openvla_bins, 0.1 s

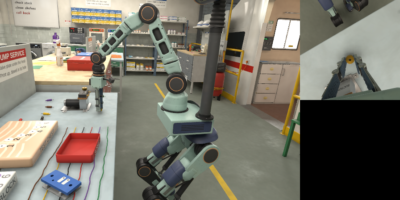R -293 38 1205, -5 95 31, -9 30 -95, 29. Base. Camera 455, 5 -95 -31

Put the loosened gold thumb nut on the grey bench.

128 129 128 128 128 128 43 128 128 128
